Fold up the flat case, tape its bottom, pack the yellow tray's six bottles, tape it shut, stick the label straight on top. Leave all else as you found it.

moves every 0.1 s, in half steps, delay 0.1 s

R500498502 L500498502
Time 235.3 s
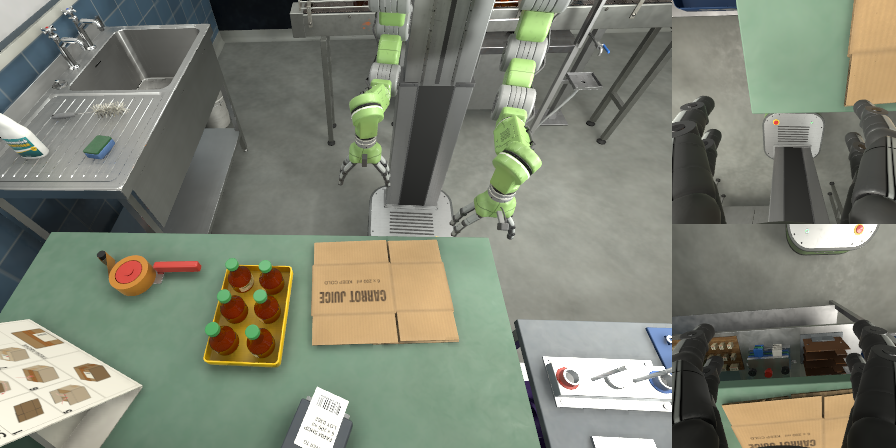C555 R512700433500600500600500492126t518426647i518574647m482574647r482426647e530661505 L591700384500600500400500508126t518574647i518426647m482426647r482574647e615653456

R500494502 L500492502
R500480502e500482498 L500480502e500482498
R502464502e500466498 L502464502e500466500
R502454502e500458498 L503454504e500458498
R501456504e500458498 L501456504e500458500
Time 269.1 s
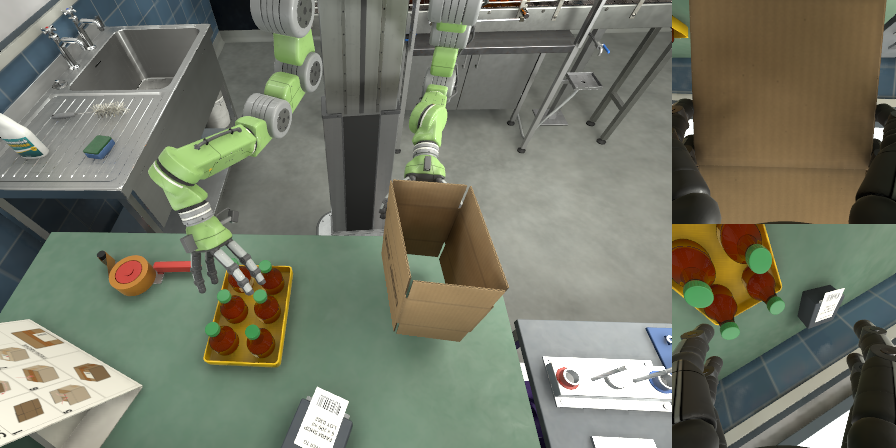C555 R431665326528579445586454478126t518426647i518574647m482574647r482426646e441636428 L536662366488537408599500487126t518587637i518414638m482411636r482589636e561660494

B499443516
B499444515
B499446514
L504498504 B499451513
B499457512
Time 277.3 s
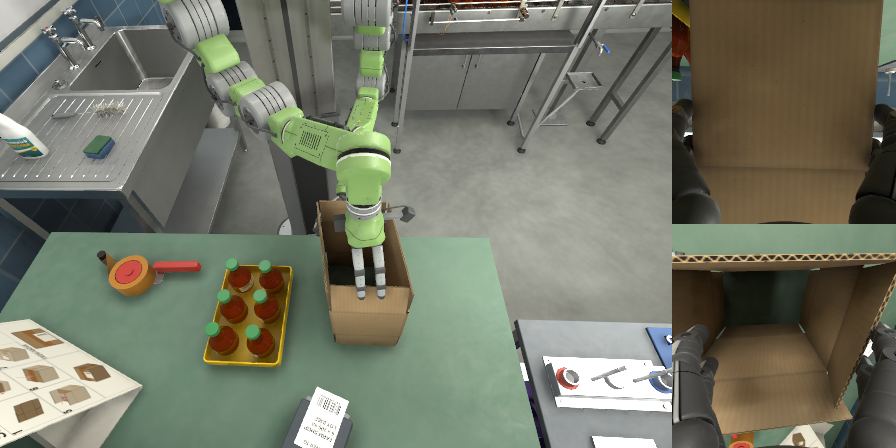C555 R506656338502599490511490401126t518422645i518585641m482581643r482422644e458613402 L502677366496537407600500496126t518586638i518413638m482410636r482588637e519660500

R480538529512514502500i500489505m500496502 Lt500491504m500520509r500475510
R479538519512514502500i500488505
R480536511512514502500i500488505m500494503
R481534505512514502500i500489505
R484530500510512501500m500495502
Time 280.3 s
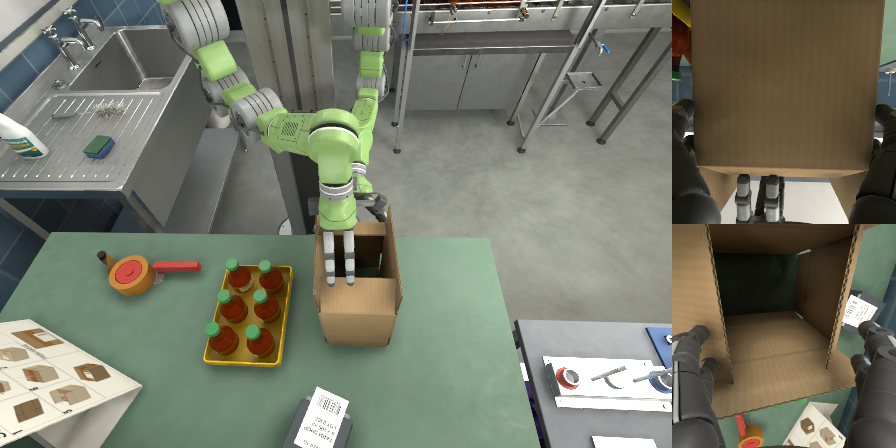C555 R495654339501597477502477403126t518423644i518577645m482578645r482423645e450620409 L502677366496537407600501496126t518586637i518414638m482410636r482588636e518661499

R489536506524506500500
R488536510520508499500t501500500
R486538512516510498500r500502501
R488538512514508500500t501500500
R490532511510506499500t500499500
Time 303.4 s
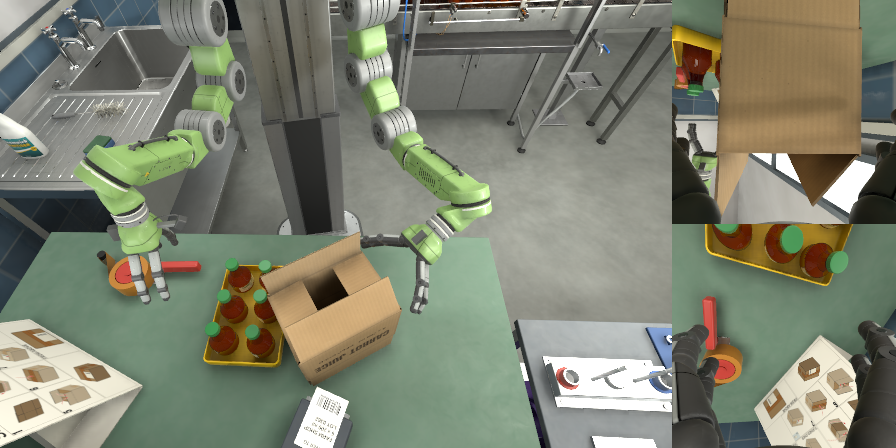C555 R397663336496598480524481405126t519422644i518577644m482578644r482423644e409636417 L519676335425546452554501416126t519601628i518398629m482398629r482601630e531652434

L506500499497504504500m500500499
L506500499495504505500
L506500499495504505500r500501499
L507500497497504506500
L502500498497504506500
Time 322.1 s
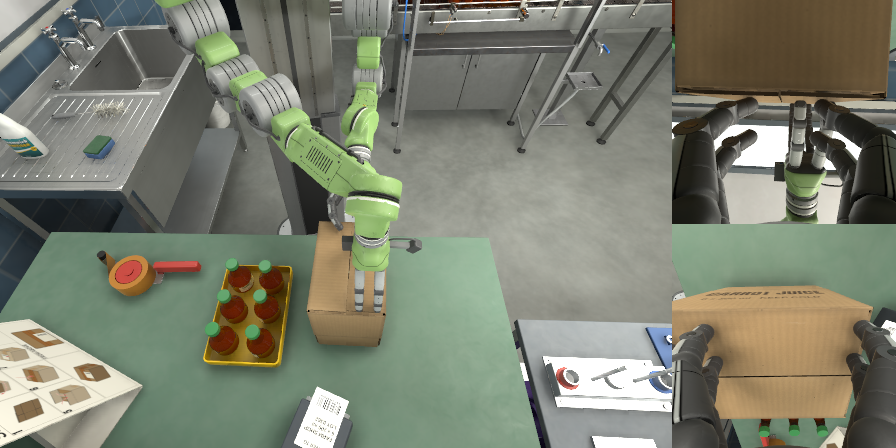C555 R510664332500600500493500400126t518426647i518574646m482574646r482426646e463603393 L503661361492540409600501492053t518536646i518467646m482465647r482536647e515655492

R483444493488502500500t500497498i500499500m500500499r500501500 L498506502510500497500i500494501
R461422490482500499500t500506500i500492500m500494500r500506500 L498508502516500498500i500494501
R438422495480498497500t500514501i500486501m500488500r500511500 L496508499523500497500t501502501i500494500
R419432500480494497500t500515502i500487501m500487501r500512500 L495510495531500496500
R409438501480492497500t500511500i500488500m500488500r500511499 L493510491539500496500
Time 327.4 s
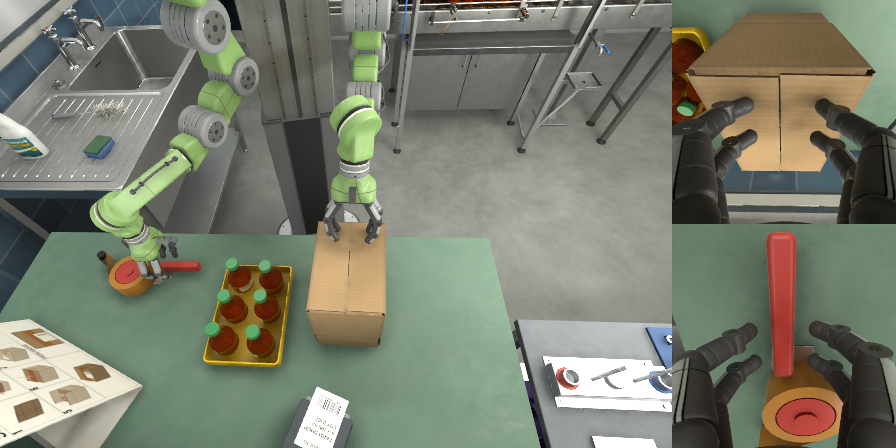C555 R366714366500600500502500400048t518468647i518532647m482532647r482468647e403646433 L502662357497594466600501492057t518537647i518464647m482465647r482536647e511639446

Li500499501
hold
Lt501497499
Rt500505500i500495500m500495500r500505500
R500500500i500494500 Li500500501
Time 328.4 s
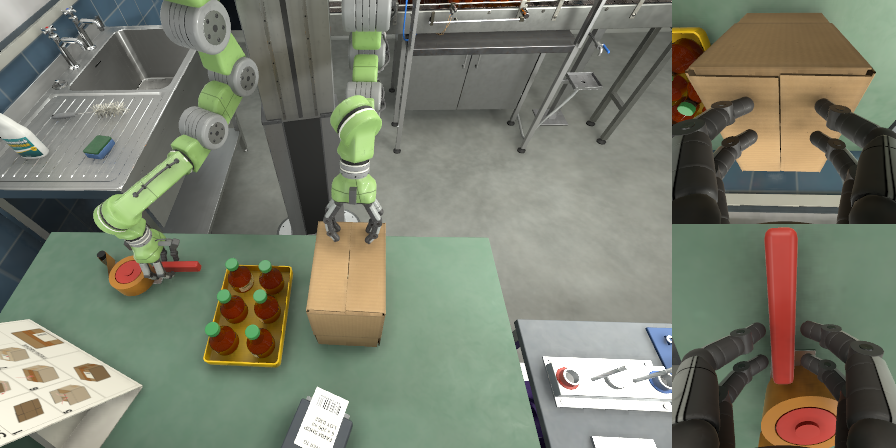C555 R366716366500600500502500400029t518477647i518522647m482523647r482477647e403647433 L502662357496594466600501492057t519536646i518463647m482465647r482536647e511639446

Rt500505500i500494500m500495500r500505500
Rt500505500i500494500m500495500r500505500 Lt500497501
Rt500505500i500494500m500495500r500505500
Rt500501500i500499500m500494500r500501500 Li500501501
Ri500499499m500494500
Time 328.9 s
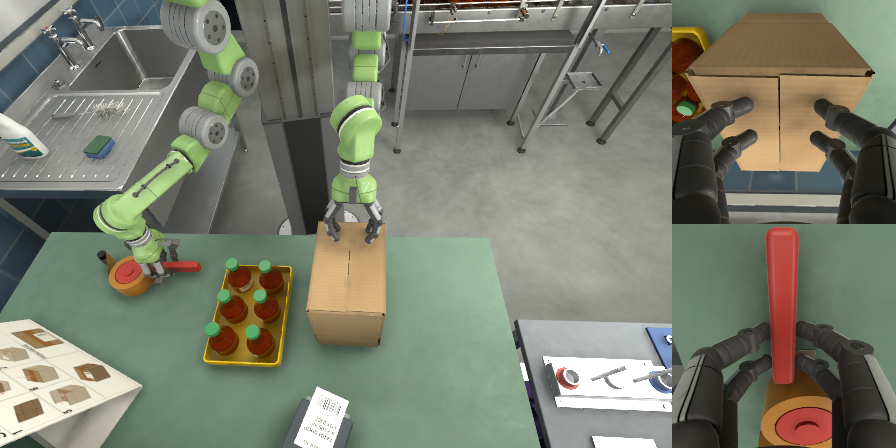C555 R366716366500600500502500400019t518482647i518517648m482517647r482481647e403647433 L502662357497594466600501492056t518536647i518463647m482465647r482536647e511639446

Rt500505498i500491497m500494498r500507498 Lt500498500
Rt500519492i500473488m500477489r500527488
Rt500531484i500459475m500462476r500542475
Rt500535480i500454468m500457469r500547468
Lt500498500
Rr500545469 Li500502500
hold
R502500500i500454468
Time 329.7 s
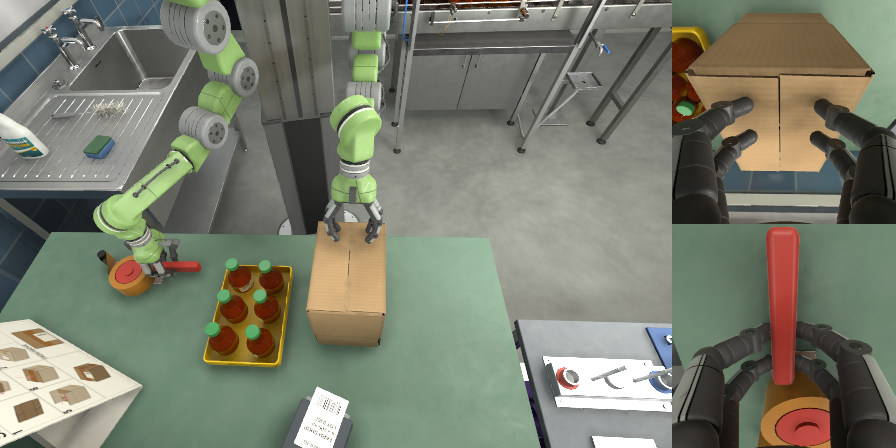C555 R366716366500600500502500400015t518484646i518515647m482515646r482484646e403647433 L502662357497594466600501493056t518536647i518463646m482465647r482536647e511639446

hold
hold
Lt500498500
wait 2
Li500503501
R502502500
hold
L502518502
R502502502
Lt501498500
hold
Li500503501
R504498501
R504490501
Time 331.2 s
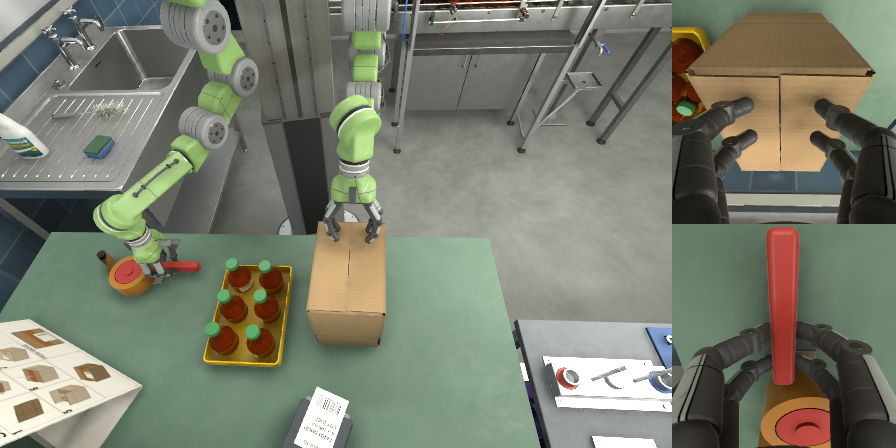C555 R366716366500600500502500400015t518484646i518515647m482515646r482484646e403647433 L502662357497594466600501492057t519536647i518464646m482465647r482536647e511639446

R502472500
R500444500
R502422498e500478502
R505406497498500502500e500474500
R512404488494498497500e499474496
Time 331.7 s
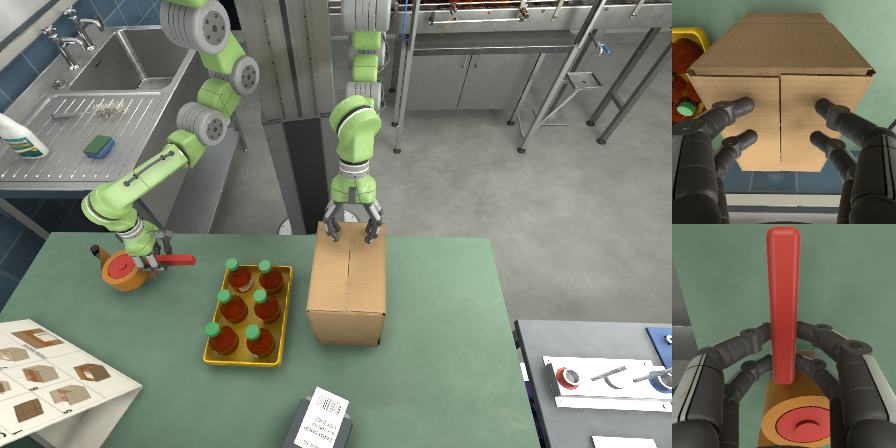C555 R366701366501600499502499400015t518485646i518515647m482515646r482484646e403642433 L502662357497594466600501492057t519536647i518464647m482465647r482536647e511639446

R526412473489494492500e497482492 Lt500497499
R543424454484490488500e498490486
R560432432476484482500e497490479
R574438420471482478500e497488477
R581440417467482475500e497488477 Lt500497500
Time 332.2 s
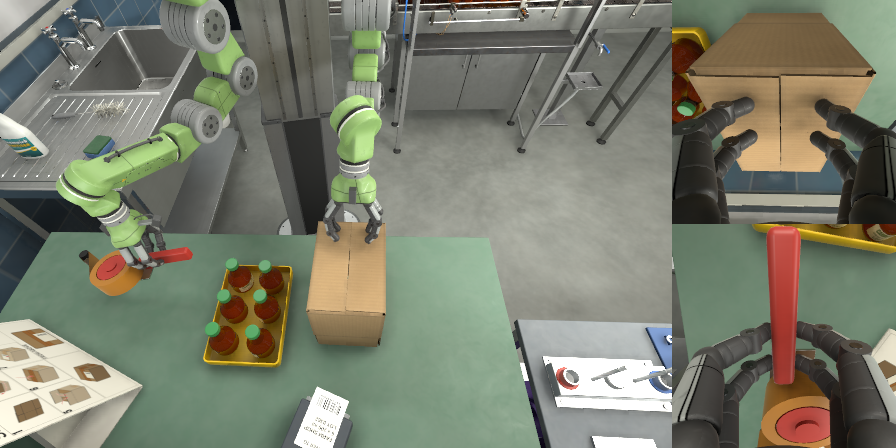C555 R379682351517597483511481402015t518485646i518516647m482515646r482484646e402638429 L502662357496594466600501492056t519536646i518464647m482465647r482536647e511639446

R582438421468480473500e497488479
R587436430470480471500e497488477
R590434436474480470500e500488476 Lt500497501
R595432443477480466500e500490474
R598430452479480465500
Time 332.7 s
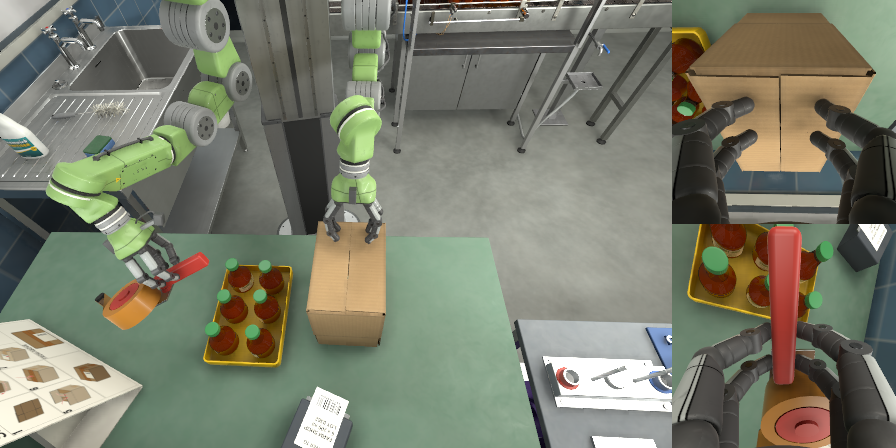C555 R403666332548582467518455413015t518485646i518516647m482514646r482483646e402635422 L502662357497594466600501492056t518536647i518464647m482465647r482536647e511639446

R601430456481480463500
R603428462483480461500
R604428469488480458500
R603426475493480454500
R604426479497482451500
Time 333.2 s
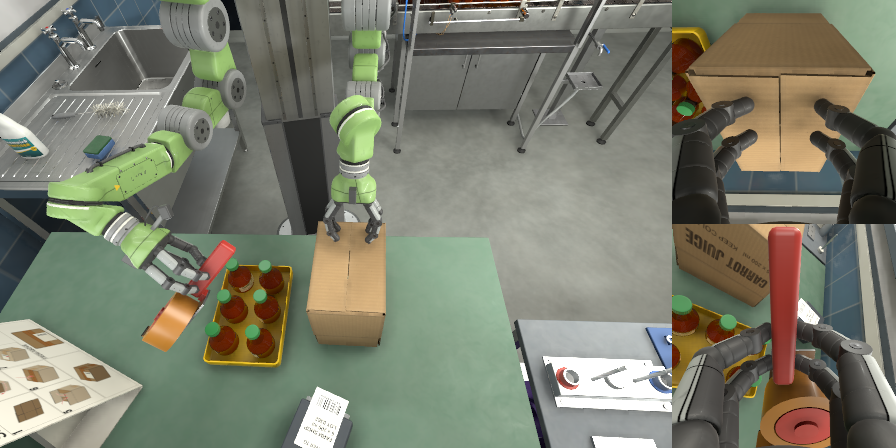C555 R431647323580554472513440421015t518485646i518516647m482514646r482483646e403630413 L502662357497594466600501492056t518536647i518464647m482465647r482536647e511639446

R604426481504482446500
R604426483512482443500
R602432483518484444500
R597446484519488452500
R593460483518492462500
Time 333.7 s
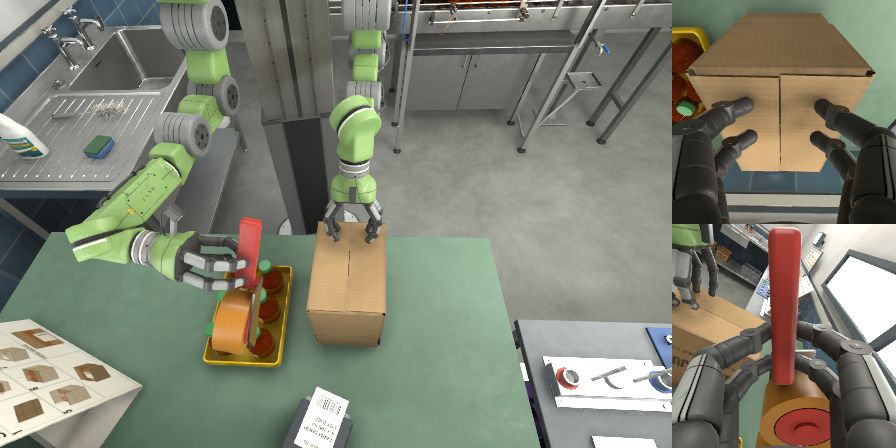C555 R458629318599511489497449414015t518485646i518516647m482514646r482483646e408627401 L502662357497594466600501492056t518536647i518464647m482465647r482536647e511639446

R591476485514496476500
R591490485510498487500
R589498485507500493500
R587502484507502497500 Lt500498500
R587504484506502499500e537504481 Lt500498499i500504500e499508504
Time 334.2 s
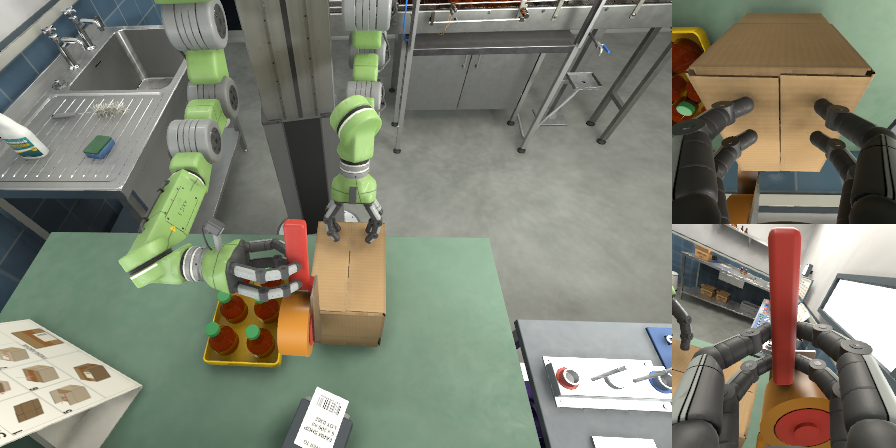C555 R482627314600500492493460409015t518485646i518516647m482514646r482483646e417627396 L502662357497594466600501492056t518536647i518464647m482465647r482536647e511639446

R579502485504500501500
R563502487502500500500
R544500492502502500500
R520500499
R504496501 Li500504501
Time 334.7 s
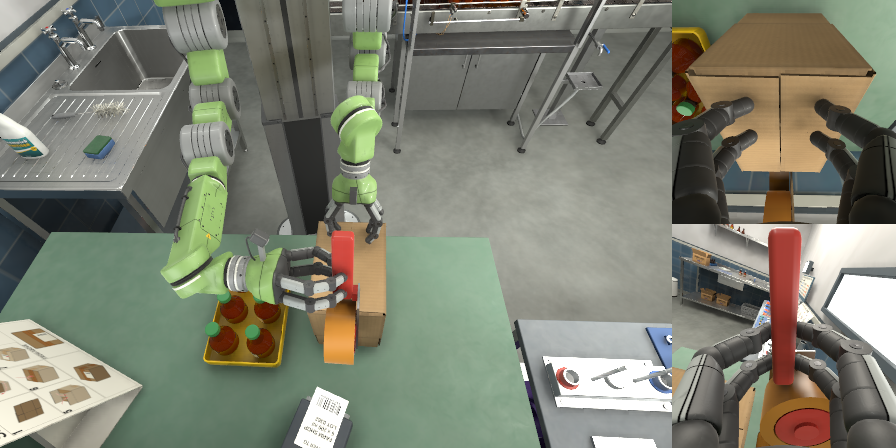C555 R496628311600500492493463407015t518485646i518516647m482514646r482483646e423626393 L502662357496594466600501492056t518536646i518464646m482465647r482536647e511639447

hold
Lt500498501
hold
hold
R502496502502500500500 Li500503501
R500496500506500499500
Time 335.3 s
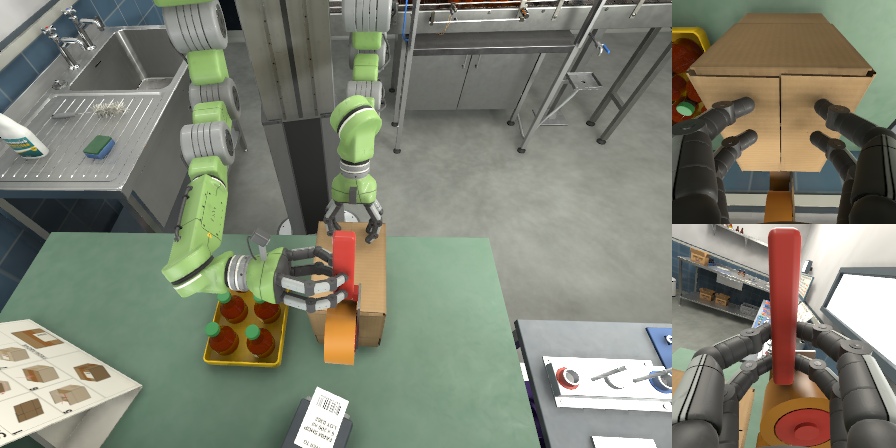C555 R496627311600500492493464407015t518485646i518516647m482514646r482483646e423626393 L502662357497594466600501492056t518536647i518464646m482465647r482536647e511639447

R500496498514500498500
R500494498521500497500
R500494498523500497500
R498496498525500498500
R498500498525500498500t500532481m500456468r500544470
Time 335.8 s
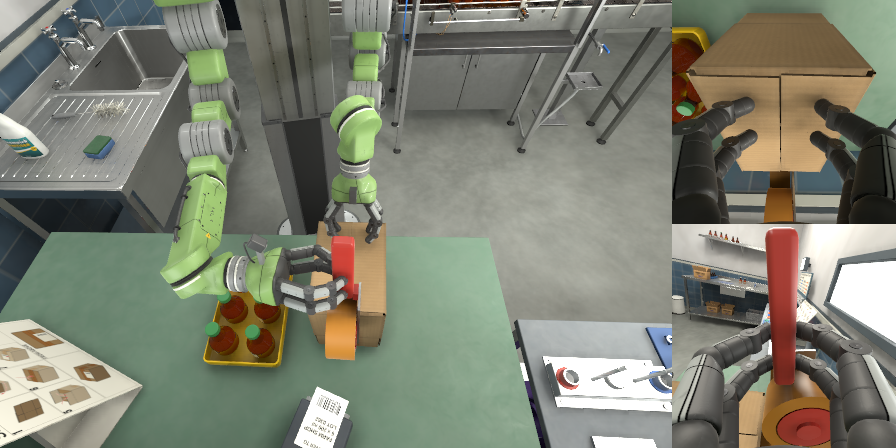C555 R496627310600500492492483402015t518484646i518515647m482516646r482485646e423624392 L502662357497594466600501492056t518536647i518464647m482465647r482536647e511639447

R500504498526500500500 Lt500498500
R500504498526500500500t501532481r500541472
R500500500525498498500
R502486502518498499500i500455469r500538474
R501468504512500500500
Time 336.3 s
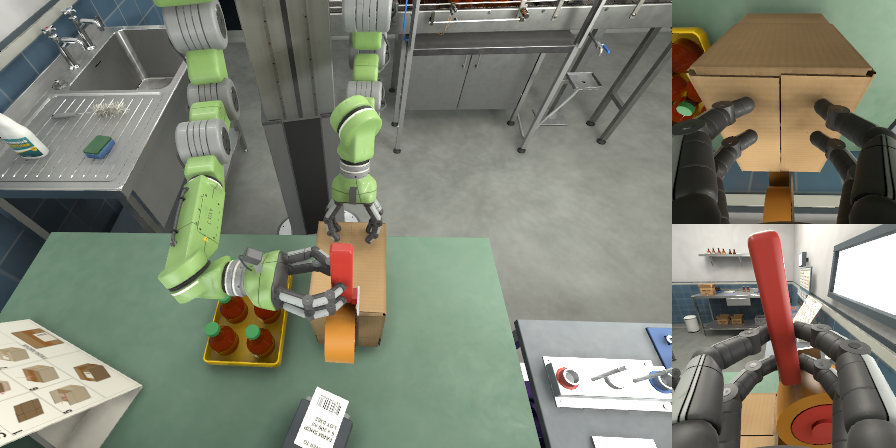C555 R496627309600500493493499400015t516483646i518514646m482520647r482489645e423622390 L502662357497594466600501492056t518536647i518464647m482465647r482536647e511639447

R503458507
R503456507
R503456508504500501500
R502456512498500500500
R503464519492498501500
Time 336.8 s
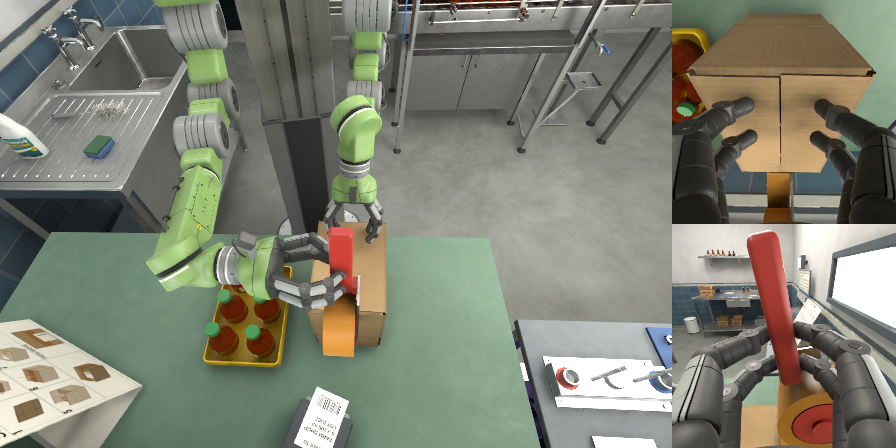C555 R496615310600500492492497400015t516484646i518514647m482519647r482488645e423619391 L502662357497594466600501492056t518536647i518464647m482465647r482536647e511639447

R503476523486498502500
R502492525484500502500t502533481i499455468m499451465r499539474
R502502525482500499500i499455468m499454467r499542472 Lt501498500
R502508525488500500500
R503506521 Li500502501
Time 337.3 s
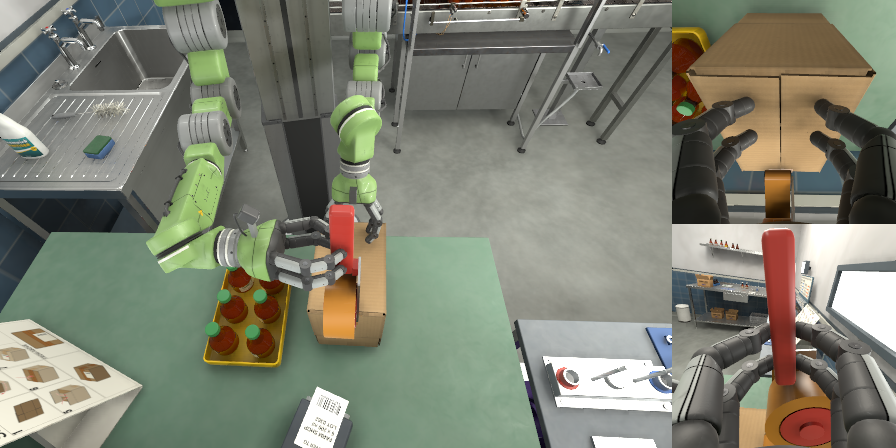C555 R496613316600500492492482402015t518484646i518515647m482516646r482485646e423622397 L502662357497594466600501492056t518536647i518464647m482465647r482536647e511639446

R502506514
R503506507
hold
hold
L500500502
L502482502502500500500e500498488
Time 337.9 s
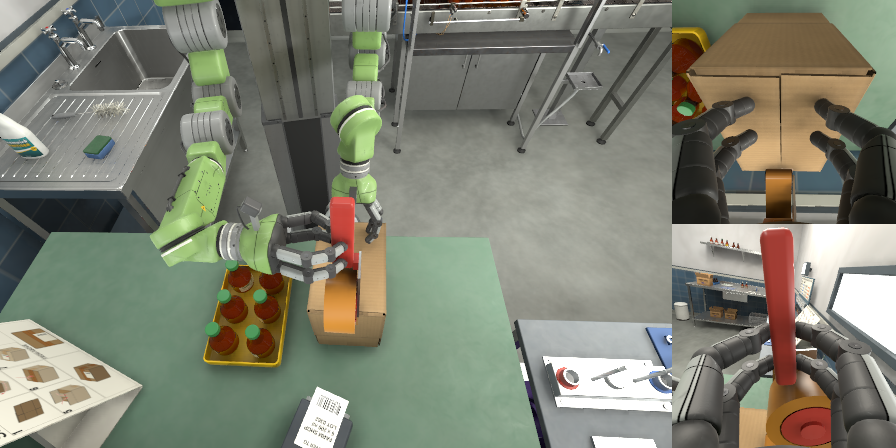C555 R496613317600500492492482402015t518484646i518515647m482516646r482485646e423623398 L502662357497594466600501492055t519536647i518464647m482465647r482536647e511638446

L509462495505502509500e504488470
L518454486510504518500t499501500i500499500e515476452
L534474475517506533500i500498499
Re500502498 L548498465524508546500t499502500e548458432
R502506502 L556508460525508552500t500501500
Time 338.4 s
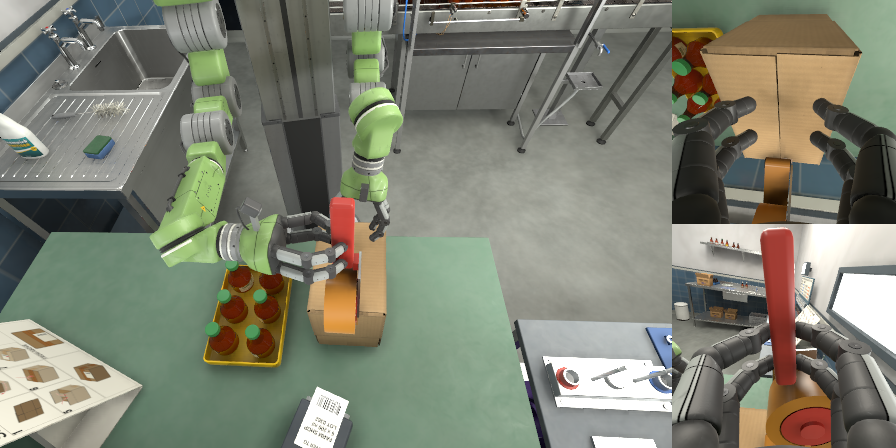C555 R496613317600500492492482402015t518484646i518515647m482516646r482485646e423623398 L507655353478595477597520490054t518535647i518465647m482465647r482536647e517631433

L557510458526508554500
L552512459526508554500
L548514463523508552500e572460411
Re501502496 L534528473518506541500e557488429
Ri499455468m499454467r499542473 L519546483512504526500
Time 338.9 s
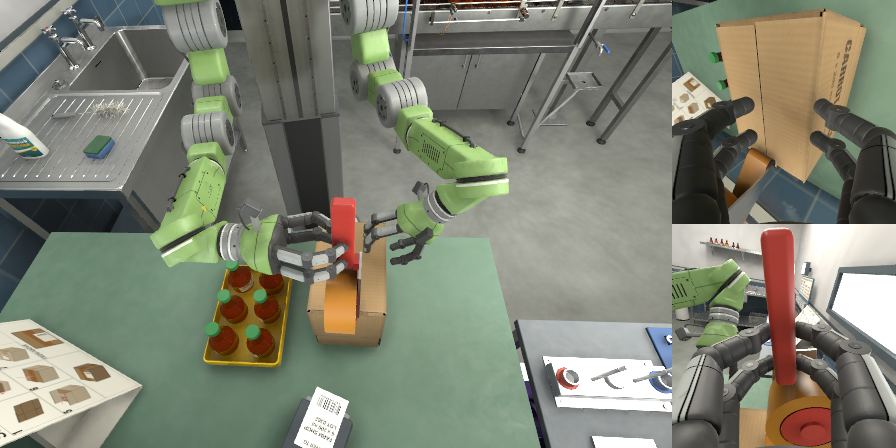C555 R497613317600500492492482402015t518484646i518515647m482516646r482485646e423624398 L520659342434575502575566493056t518536647i518464647m482465647r482536647e535620412

L503560494504502513500
R497506506 L492562501
R498506514 L491548505
R501506522 L495526503
R503506535 L497512504
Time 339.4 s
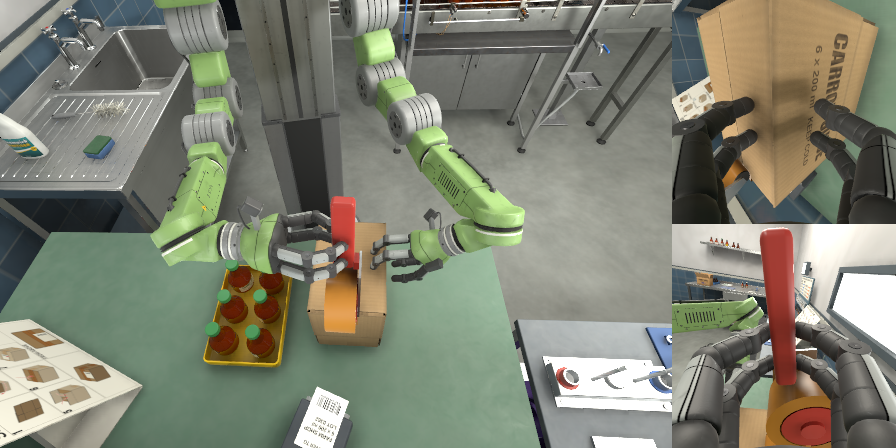C555 R497613319600500492492482402015t518484646i518515647m482516646r482485646e423625400 L520672341428569505569572494057t518536647i518462646m482463647r482536647e537626409

R506506543 Li500503500
R506504545
R504504545 Li500505500m500504500
R504504545 Li500506500m500505500
R503504549500498500500 Lm500506500
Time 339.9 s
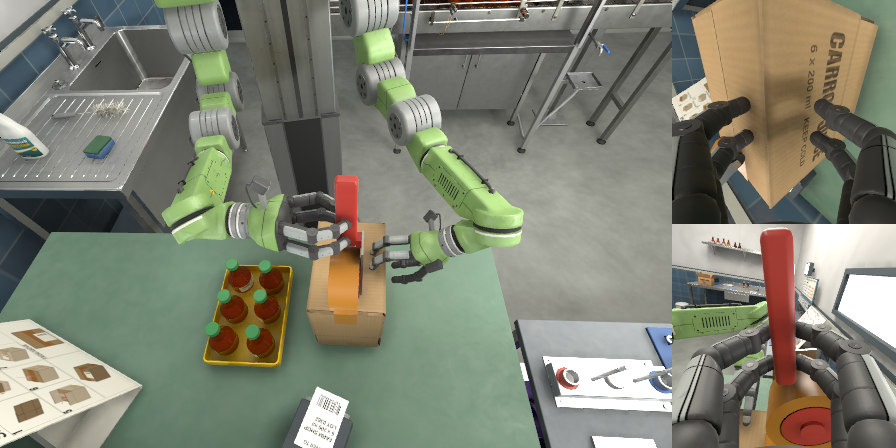C555 R498613330600500492492482402015t518484646i518515647m482516646r482485646e423629411 L521672341427569505568573494059t518536647i518461646m482461647r482536647e537627409

R504506557496498501500 Li500507500m500507500
R504508567490498501500 Li500508500
R505510574486498502500 Lm500507499
R505510574486500502500i499455468m499454467r499541474 Li500508500m500508499
R505512574486500502500 Li500508500
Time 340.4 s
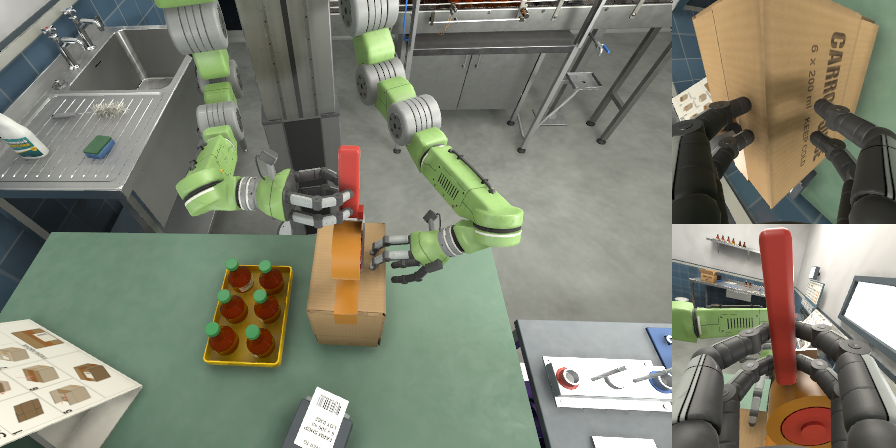C555 R499614346600500492492473404015t518484646i518515647m482516646r482485646e421635426 L520672341427568505568573494058t518536647i518462646m482462646r482536647e537626409

R505514576486498502500 Li500509500m500508500
R505516576486498502500
R507516576488498502500 Li500509500m500508500
R507518576486498502500 Li500509500
R507522580484498502500
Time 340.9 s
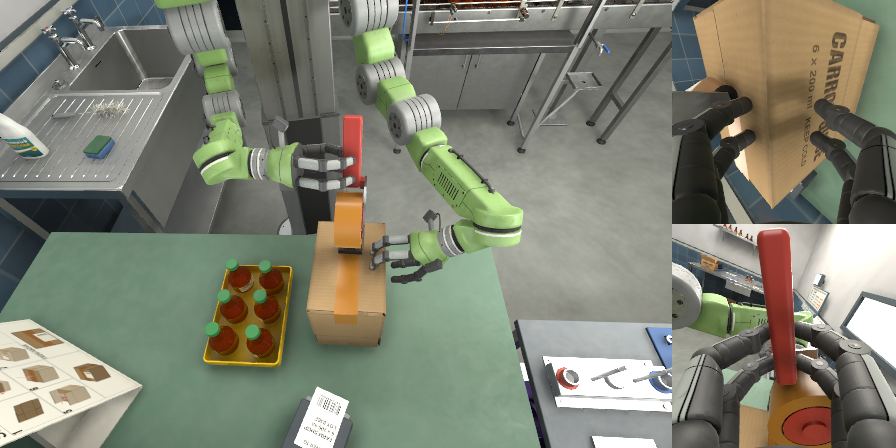C555 R501616366600499491492458410015t518484646i518514647m482516646r482485646e418640444 L520672341427568505568573494057t518536647i518462647m482463647r482536647e537626409

R506530586479498503500 Li500510500m500508500
R507536592477498503500 Li500510499m500509499
R506542594475498502500i499456468m499453466r499540474
R506544594475498502500t502533481i499456469m499453466r499539475 Li500510499
R507540590473498504500i499456469m499453466r499539475 L498510502503500496500i500510499
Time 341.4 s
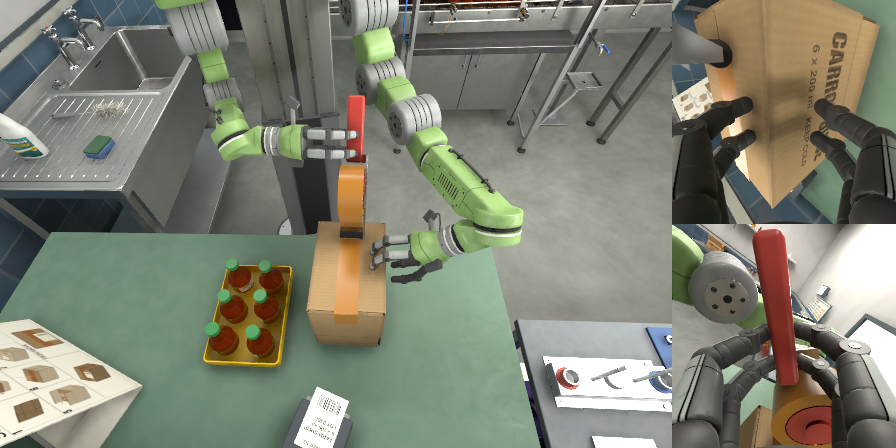C555 R502623390600499492493436423015t517483646i518514646m482518646r482487645e410644466 L520671341427568505568573494057t518536647i518463647m482464647r482536647e537626409

R507536588473498504500i499456469m499453466r499539475 Li500510499
R506528582475498502500i499456469m499453466r499539475
R504524569477498503500i499456469m499453466r499539475 Li500510499
R502536541477498503500i499455468m499454466r499541473
R502544514474498500500i499456469m499458469r499545471
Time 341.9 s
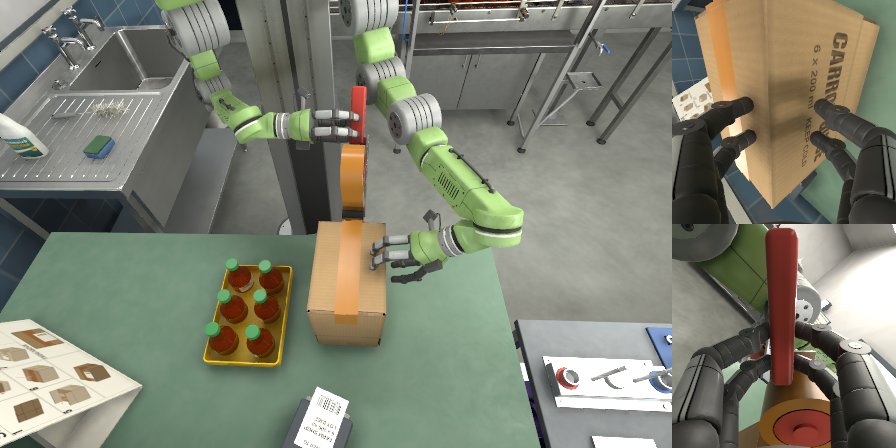C555 R504633411600500492496417444015t519483646i518514646m482513645r482482646e399649478 L520671341427568505568573495056t518536647i518464647m482464646r482536647e537626409

R502538502469498502500i499456469m499458469r499545471
R500526498467500501500
R499522496471500502500 L499510504m500509499
R499524496473500502500i499455469m499459470r499546471
R499532496482500501500t499532481i499455468m499461471r499548470 Li500510499
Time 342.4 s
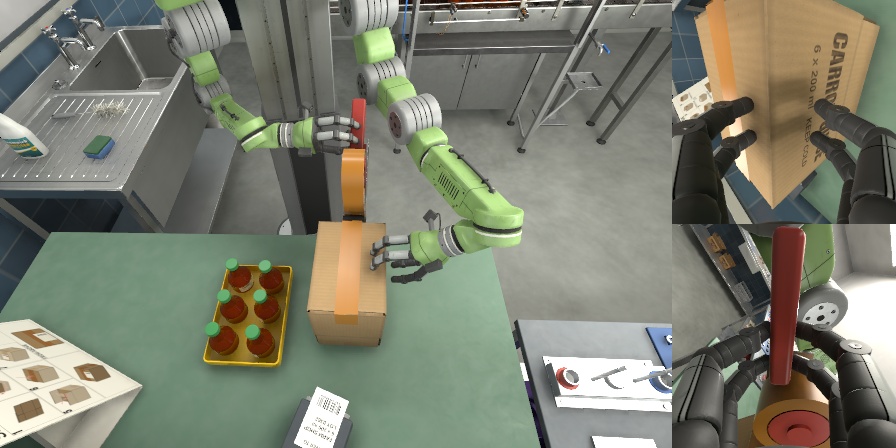C555 R504641412600500493497407464015t520484646i518515646m482511645r482480647e398653479 L520671341427568505568573495056t518536647i518464647m482464646r482536647e537626409

R499536494
R499532492498502502500i499454468m499463472r499549469 Li500510499m500508500
R498518486504502501500
R498494475512500498500
R497470467520500499500
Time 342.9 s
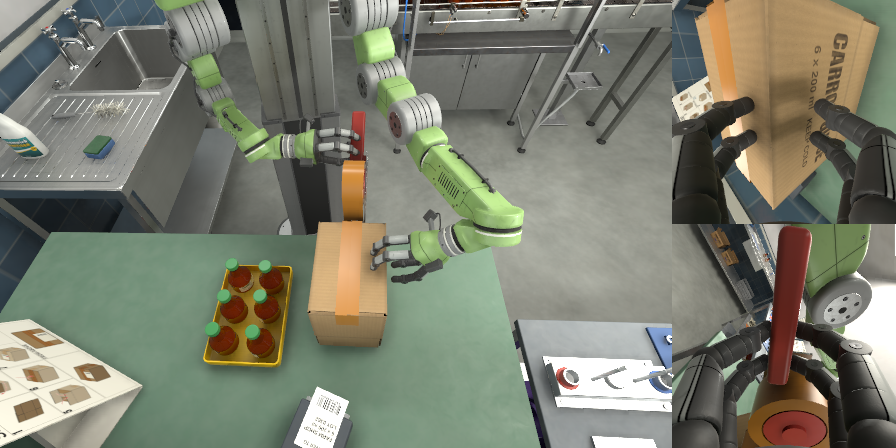C555 R504648410600500493497408462015t520484646i518515646m482510644r482479647e400655478 L520671341427568505568573495056t518536647i518464647m482464647r482536647e537626409

R498458461527502498500
R496456457529502498500
R495458451529500498500
R495460451529500498500
R496468459523502497500
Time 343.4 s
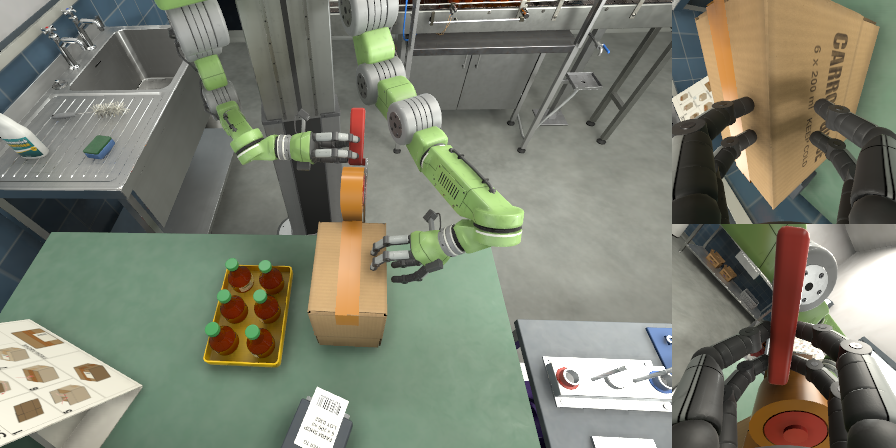C555 R503638399600500493496423436015t520484646i518515646m482510644r482479647e408653470 L520671341427568505568573495056t518536647i518464647m482464647r482536647e537626409

R498476469514502498500
R499486482 Lm500508499
Rm500463473
hold
hold
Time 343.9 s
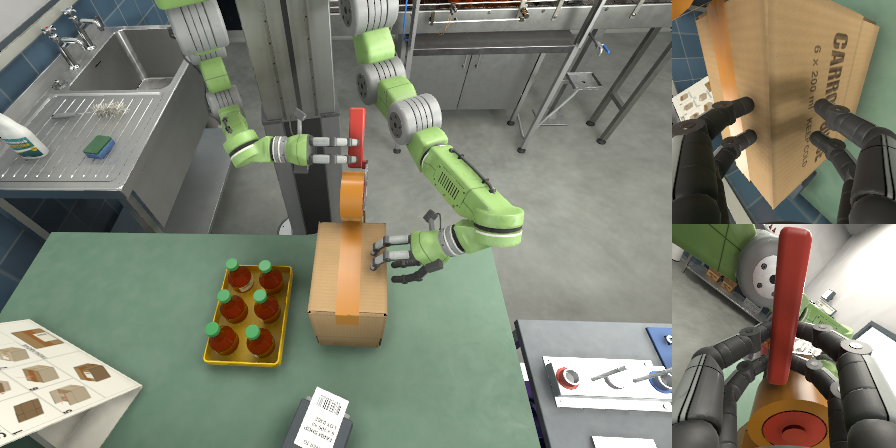C555 R503635394600500493495432427015t520484646i518515646m482510644r482479647e410653466 L520671341427568505568573495056t518536647i518464647m482464647r482536647e537626409

L500500500500500500500
hold
Li500508499
Li500506499m500503500
Li500505499
Rt498532481m500463474r500549468 L497498504500500500500m500502500
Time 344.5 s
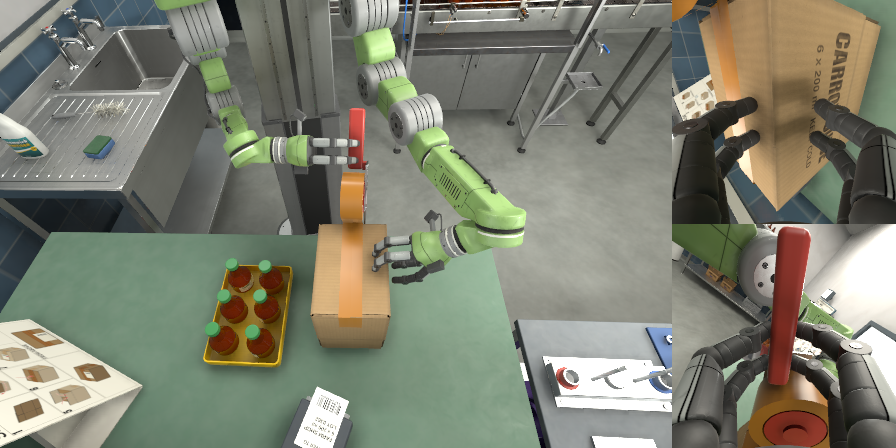C555 R503635393600500493495432427015t520484646i518515646m482510645r482479647e410653466 L521671340427568505568574495053t518536647i518467646m482467646r482536647e537626409

Li500504499m500501500
L500500502i500503500
Li500501500m500499500
Li500500501m500499500
Li500499500m500498500
L498498502500500500500m500498500
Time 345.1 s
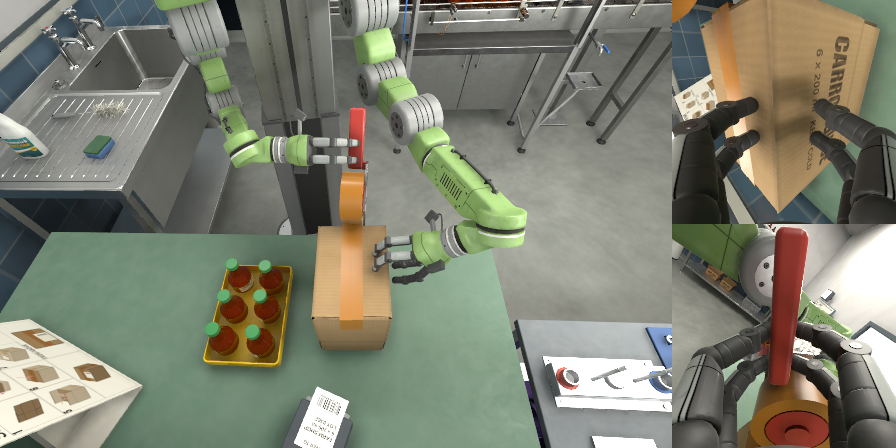C555 R503635393600500493495431428015t519484646i518515646m482511645r482480647e409653466 L521671340426567505567574495053t518536647i518467646m482466646r482536647e538625408

Li500499500m500498500
Li500499500m500498500
Li500498500
R497496504 Lt500502500i500496500m500497500r500502500
R497490506504500501500i501455468r501549467 Li500496500
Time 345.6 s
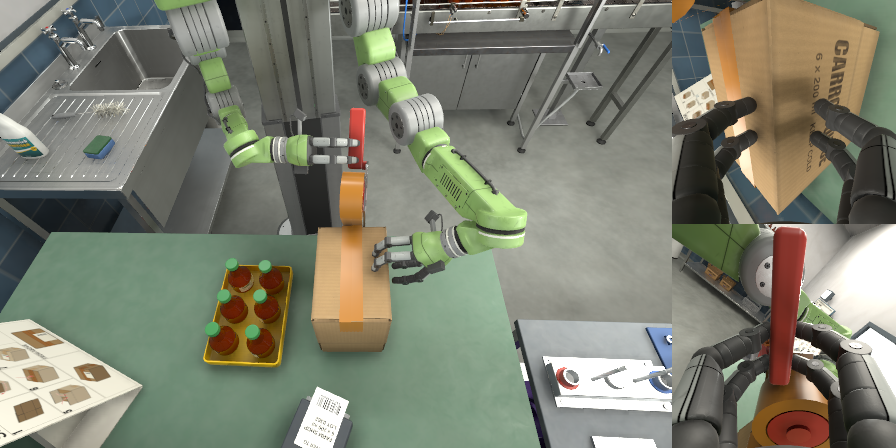C555 R503634393600500493494431428015t519484646i518515646m482511645r482480647e409653467 L521671340426567505567574495055t518536647i518465646m482464646r482536647e538625408

R499482508510500499500 Lt500502500
R500470512518500499500e501502496
R498458512527500498500
R498440500525500498500
R498426486521500497500 L499498504
